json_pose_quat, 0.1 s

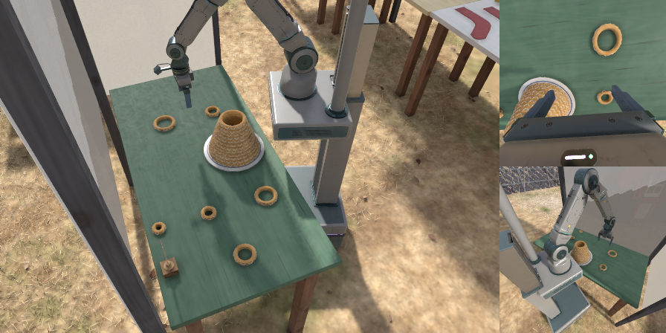R 525 19 198, -1 1 -100, 34 -94 -1, 110. Base. Camera 293 1309 1207, -2 -66 -75, -100 3 0
{"arm": {"position": [0.525, 0.019, 0.198], "rotation": [0.005, -0.985, -0.172, 0.002], "gripper": 0.110}, "base": [0.000, 0.000, 0.000]}

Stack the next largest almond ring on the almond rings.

{"arm": {"position": [0.570, 0.000, 0.172], "rotation": [0.004, -0.985, -0.172, -0.001]}}
